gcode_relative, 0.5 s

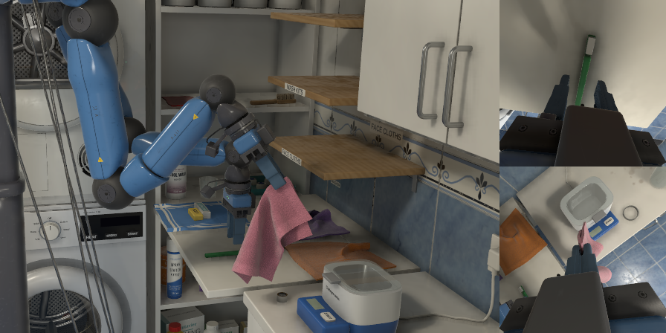R 430 -428 293, 52 -30 -80, -50 -87 0, 4. L 457 -106 52, -1 0 -100, -4 -100 0, 40. Base. Camera -122 -1687 677, 35 90 -25, 94 -35 3

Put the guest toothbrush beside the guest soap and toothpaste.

T1 G91 G1 X0.0 Y0.0 Z0.0 A0.0 B0.0 C0.0 S2.2
T2 G91 G1 X-0.5 Y-1.7 Z-0.8
